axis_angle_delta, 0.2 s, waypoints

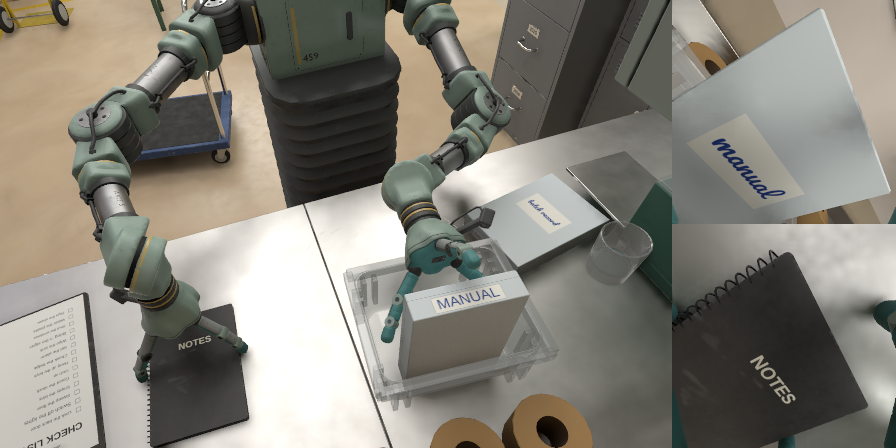R 598 -416 7, -1 0 -100, -46 89 0, 142, tips 0 -95 139, 75 40 142, -82 51 137. L 779 -18 164, 99 -8 -6, 6 1 100, 142, tips 0 109 127, 96 -55 129, -96 -55 129. Camera 1024 -229 717, -63 14 -76, 29 95 -7

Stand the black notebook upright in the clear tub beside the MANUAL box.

right position: -4.2 3.2 -0.5; rotation: 0.05 -0.98 -0.19 0.8; thumb: 0.0 1.3 0.6; index: -0.4 0.3 0.2; middle: 1.2 -1.6 0.8
left position: 0.0 0.0 0.0; thumb: 0.0 0.0 0.0; index: 0.0 0.0 -0.1; middle: 0.0 0.0 0.0
